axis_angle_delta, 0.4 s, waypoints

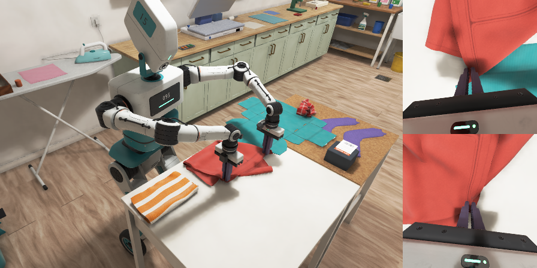R 478 26 165, 1 0 -100, 98 -18 1, 8. L 549 314 168, 1 0 -100, -98 18 -1, 9. Base. Camera 903 -832 1099, -45 67 -59, 82 58 3

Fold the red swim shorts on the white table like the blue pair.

right position: -0.4 -0.2 3.0; rotation: 0.01 0.82 0.57 0.6; gripper: 0.3
left position: -0.6 -0.1 2.8; rotation: 0.06 0.85 0.53 1.5; gripper: 0.3
base: 0.0 0.0 0.0
